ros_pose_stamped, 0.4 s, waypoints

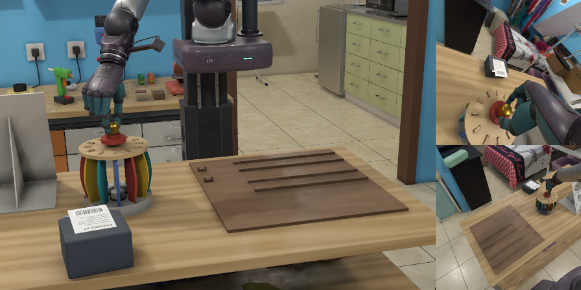R 620 -352 191, 0 0 -100, 87 -49 0, 18, tips 17 23 124, 16 67 125, 7 45 70, -10 41 62, -21 40 56. Base. Camera 1966 -395 561, -93 20 -30, 21 98 -3
pose: {position: {x: 0.6204, y: -0.3523, z: 0.1908}, orientation: {x: 0.864, y: 0.504, z: -0.001, w: 0.001}}
gripper: {position: 0.0181}
thumb: {thumb_x: 0.0165, thumb_y: 0.0229, thumb_z: 0.1244}
index: {index_x: 0.0156, index_y: 0.0672, index_z: 0.1252}
middle: {middle_x: 0.0069, middle_y: 0.0448, middle_z: 0.0696}
ring: {ring_x: -0.0098, ring_y: 0.0415, ring_z: 0.0621}
little: {little_x: -0.0214, little_y: 0.0405, little_z: 0.0559}
base: {forward: 0.0000, left: 0.0000, turn_left: 0.000}

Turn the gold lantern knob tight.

pose: {position: {x: 0.6204, y: -0.3529, z: 0.1910}, orientation: {x: 0.864, y: 0.504, z: -0.002, w: 0.001}}
gripper: {position: 0.0052}
thumb: {thumb_x: -0.0008, thumb_y: 0.0327, thumb_z: 0.1245}
index: {index_x: 0.0314, index_y: 0.0586, index_z: 0.1252}
middle: {middle_x: 0.0069, middle_y: 0.0447, middle_z: 0.0688}
ring: {ring_x: -0.0099, ring_y: 0.0414, ring_z: 0.0622}
little: {little_x: -0.0218, little_y: 0.0405, little_z: 0.0560}
base: {forward: 0.0000, left: 0.0001, turn_left: 0.000}
